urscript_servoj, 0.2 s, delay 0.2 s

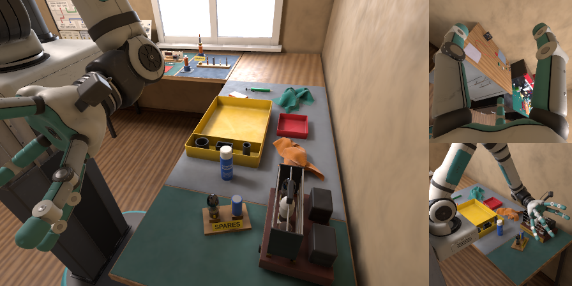R joints 11 28 128 -88 81 -116, 413 -321 471, -15 -98 -16, -99 15 4, 158, tips 0 -90 147, 85 -28 147, 53 73 147, -53 73 147, -85 -28 147. Torso joints 871. Base. Camera 683 -388 632, -26 74 -62, 96 29 -6
servoj([0.1932, 0.4962, 2.2394, -1.5418, 1.4102, -2.0226])
rq_move(0)
set_thumb([0.000, -0.090, 0.147])
set_index([0.085, -0.028, 0.147])
set_middle([0.053, 0.073, 0.147])
set_ring([-0.053, 0.073, 0.147])
set_little([-0.085, -0.028, 0.147])
set_torso([0.871])
set_base([0.000, 0.000, 0.0000])

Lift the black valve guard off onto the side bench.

servoj([0.1946, 0.4947, 2.2412, -1.5430, 1.4092, -2.0218])
set_base([0.030, 0.104, -0.0015])
